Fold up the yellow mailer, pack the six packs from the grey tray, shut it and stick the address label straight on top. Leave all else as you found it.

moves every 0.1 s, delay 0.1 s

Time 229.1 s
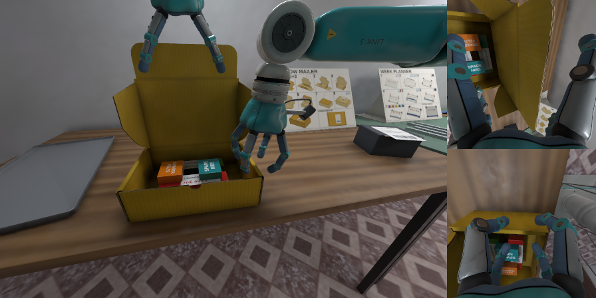C527 R517541322491600503444497418057t500466623i536500623m500536623r464500623e593485307 L481491345491588546420466549126t500595608i595500608m500407610r408500612e423458285 E489527

R499513499t500504500i495500500m500495500r505500500 L500510499
Rt500504500i495500500m500495500r505500500
Rt500504500i495500500m500495500r505500500
Rt500504500i495500500m500495500r505500500
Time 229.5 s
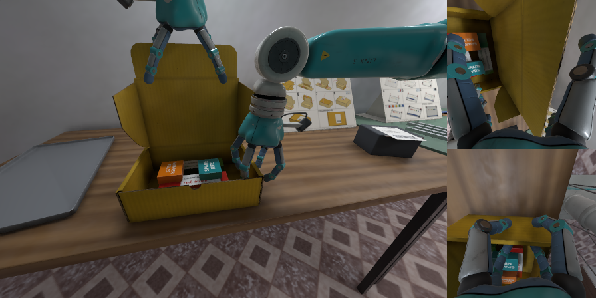C527 R516546322491600503444498418046t500471623i531500623m500530623r469500623e593489306 L481495345491588546419467549126t500595608i595500608m500407610r408500612e424461285 E489527

Rt500504500i495500500m500495500r505500500 L500499499
Rt500504500i495500500m500495500r505500500
R501499499t500504500i495500500m500495500r505500500
Rt500504500i495500500m500494500r505500500
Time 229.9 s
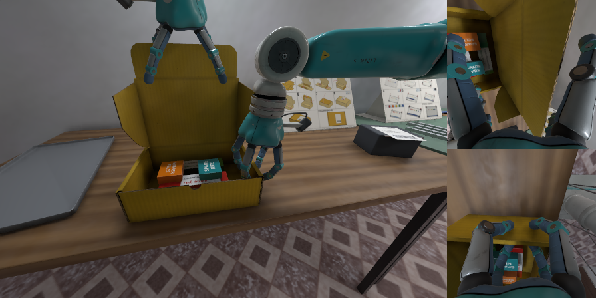C527 R516546322491600503444498417036t500475623i525500623m500525623r475500623e593489306 L481495345491588546419467549126t500595608i595500608m500407610r408500612e424461285 E489527

Rt500504500i495500500m500494500r505500500
Rt500504500i495500500m500494500r505500500
Rt500504500i495500500m500494499r505500500
Rt500504500i495500500m500494499r505500500 L501498498
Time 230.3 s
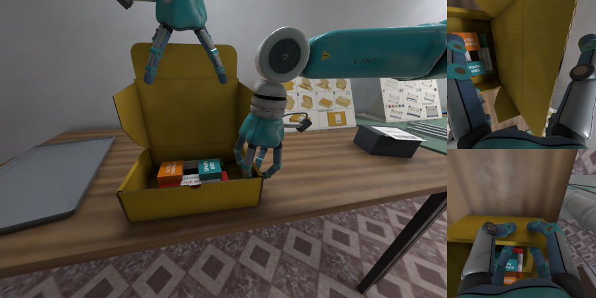C527 R517546322491600503444498417025t500480623i520500623m500518624r480500623e593489306 L481495345491588546419467549126t500595608i595500608m500407610r408500612e424461285 E489527

Rt500504500i495500500m500494500r505500500 L502499489
Rt500504500i495500500r505500500 L503501479502500500500
Rt500504500i495500500m500501500r505500500 L504503475506500501500
Rt500499500i499500500r505500500 L504505474510500502500r496500496
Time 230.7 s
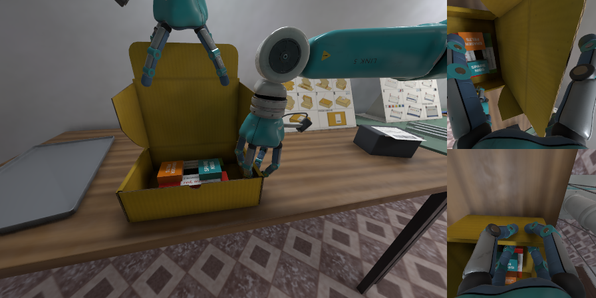C527 R517546322491600503444498418017t500484623i516500624m500514624r485500623e593489306 L482495339491587548420465548126t500595608i595500608m500407610r408500612e422461285 E489527

Rt500502499i496500498m500495498r503500499 L504508475516500503500r496500495
Rt500507496i489500494m500486494r510500494 L504511478519500504500r496500494
Rt500511495i484500492m500482492r514500492 L503510484515500503500r497500494
Rm500484492 L502509490509500502500r498500494
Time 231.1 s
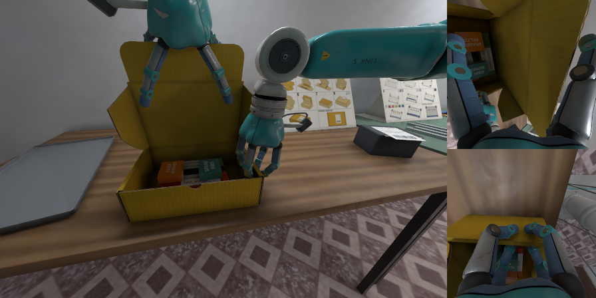C527 R517546322491600503444498417015t500485623i514500623m500513623r488500623e593489306 L484499330488572568421451538126t500595608i595500608m500407610r405500610e419463285 E489527

Rt500509496m500486493 L501512495505500501500r497500493
L501517497503500501500r497500492
L501523498r497500492
L500529500i496500503m500505503r496500495
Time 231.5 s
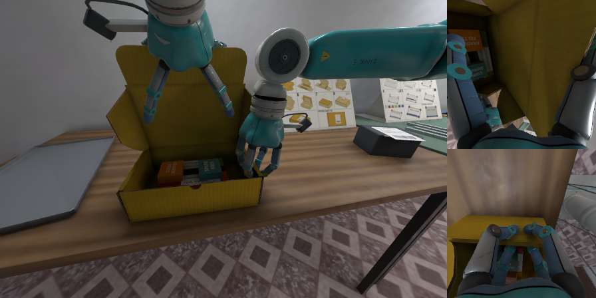C527 R517546322491600504443498418013t500486623i513500623m500512623r488500623e593489307 L484503328488565575421448533126t500597606i595500608m500407610r399500604e419466285 E489527

Rt500510495i485500491m500484491r515500491 L499536503t500495504i493500505m500508505r502500502
Rt500511494i483500490m500482490r516500490 L499533506
Rt500509495i484500491m500484491r514500492 L499526507i495500504m500506504r503500503
L498524510t500494505i497500503r499500500
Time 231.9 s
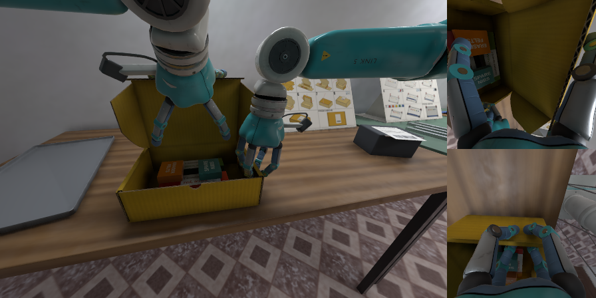C527 R517546322491600503444498418013t500486622i513500623m500512623r488500622e593489307 L484515328487566574422447533126t500597606i590500613m500414614r401500605e419473285 E489527

Ri485500492m500485492r513500493 L498518508i497500502m500500501r502500502
Rt500508496i486500493m500486493r512500493 Lt500492506i497500502m500500501r503500503
Lt500491506i496500502m500501501r506500505
Lt500492506i498500501m500501501r507500506
